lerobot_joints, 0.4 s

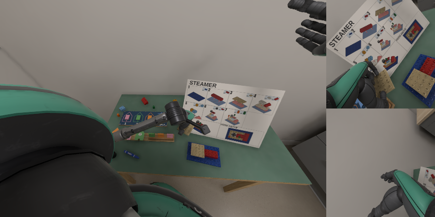R joints 71 44 -51 124 -162 61 -16, 553 -37 534, 58 80 15, 80 -53 -28, 96, tips 15 -12 123, 21 106 124, 4 106 125, -13 107 122, -28 104 102. L joints 10 34 -31 132 11 -89 41, 396 135 110, -4 2 -100, -100 3 4, 30, tips 16 -17 108, 16 -79 108, 6 -45 63, -10 -43 56, -22 -41 51. Torso joints 303. Base. Head 34 44. Camera 97 46 578, 55 40 -73, 56 -83 -4
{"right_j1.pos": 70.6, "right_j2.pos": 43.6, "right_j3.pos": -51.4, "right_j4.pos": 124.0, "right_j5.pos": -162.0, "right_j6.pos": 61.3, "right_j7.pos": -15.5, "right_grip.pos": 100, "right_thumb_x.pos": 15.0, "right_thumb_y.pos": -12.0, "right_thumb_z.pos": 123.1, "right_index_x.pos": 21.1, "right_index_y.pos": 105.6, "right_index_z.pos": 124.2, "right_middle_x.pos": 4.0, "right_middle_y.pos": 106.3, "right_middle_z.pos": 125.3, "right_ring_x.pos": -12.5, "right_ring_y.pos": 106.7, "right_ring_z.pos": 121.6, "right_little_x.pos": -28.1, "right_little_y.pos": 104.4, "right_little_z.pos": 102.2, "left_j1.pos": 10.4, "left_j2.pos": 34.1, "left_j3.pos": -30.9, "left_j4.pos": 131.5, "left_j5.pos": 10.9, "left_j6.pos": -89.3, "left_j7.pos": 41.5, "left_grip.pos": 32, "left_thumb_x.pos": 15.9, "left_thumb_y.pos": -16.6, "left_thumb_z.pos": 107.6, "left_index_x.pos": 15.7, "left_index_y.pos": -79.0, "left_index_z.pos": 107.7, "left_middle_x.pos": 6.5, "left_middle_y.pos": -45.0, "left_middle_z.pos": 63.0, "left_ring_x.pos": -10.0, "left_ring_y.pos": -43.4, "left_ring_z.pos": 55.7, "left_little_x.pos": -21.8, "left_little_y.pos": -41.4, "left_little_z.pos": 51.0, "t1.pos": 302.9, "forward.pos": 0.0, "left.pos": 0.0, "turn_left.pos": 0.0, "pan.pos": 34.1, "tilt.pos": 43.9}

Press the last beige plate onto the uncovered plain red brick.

{"right_j1.pos": 70.6, "right_j2.pos": 43.6, "right_j3.pos": -51.3, "right_j4.pos": 124.0, "right_j5.pos": -162.0, "right_j6.pos": 61.2, "right_j7.pos": -15.5, "right_grip.pos": 100, "right_thumb_x.pos": 14.9, "right_thumb_y.pos": -12.0, "right_thumb_z.pos": 123.1, "right_index_x.pos": 21.1, "right_index_y.pos": 105.6, "right_index_z.pos": 124.3, "right_middle_x.pos": 3.9, "right_middle_y.pos": 106.3, "right_middle_z.pos": 125.3, "right_ring_x.pos": -12.6, "right_ring_y.pos": 106.7, "right_ring_z.pos": 121.6, "right_little_x.pos": -28.2, "right_little_y.pos": 104.3, "right_little_z.pos": 102.2, "left_j1.pos": 15.2, "left_j2.pos": 14.5, "left_j3.pos": -47.5, "left_j4.pos": 119.6, "left_j5.pos": -13.2, "left_j6.pos": -98.6, "left_j7.pos": 57.2, "left_grip.pos": 16, "left_thumb_x.pos": 15.9, "left_thumb_y.pos": -25.3, "left_thumb_z.pos": 105.2, "left_index_x.pos": 17.0, "left_index_y.pos": -68.3, "left_index_z.pos": 104.7, "left_middle_x.pos": 6.5, "left_middle_y.pos": -45.1, "left_middle_z.pos": 63.0, "left_ring_x.pos": -10.1, "left_ring_y.pos": -43.7, "left_ring_z.pos": 55.4, "left_little_x.pos": -21.4, "left_little_y.pos": -41.4, "left_little_z.pos": 51.0, "t1.pos": 302.9, "forward.pos": 0.0, "left.pos": 0.0, "turn_left.pos": 0.0, "pan.pos": 34.1, "tilt.pos": 43.9}
